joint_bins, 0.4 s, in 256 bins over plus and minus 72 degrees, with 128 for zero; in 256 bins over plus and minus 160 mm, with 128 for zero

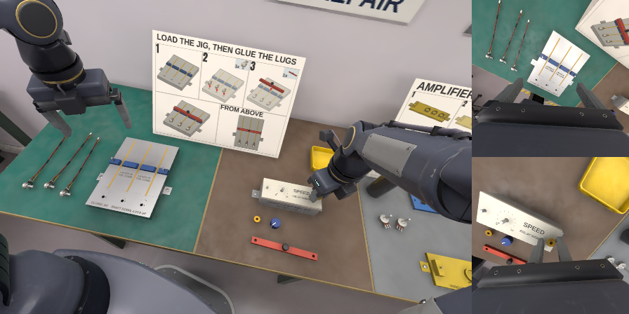R joints -3 36 -10 95 -19 50 143, 495 -258 71, 0 0 -100, 70 -71 0, 25. L joints -23 3 -22 113 -21 65 48, 361 260 203, 0 0 -100, 62 -78 0, 110. Torso joints 536. Base. Camera 178 -111 575, 54 16 -83, 40 -91 8

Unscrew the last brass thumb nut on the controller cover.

128 128 128 129 128 127 129 1 128 128 128 128 128 128 128 255 128 128 128 128
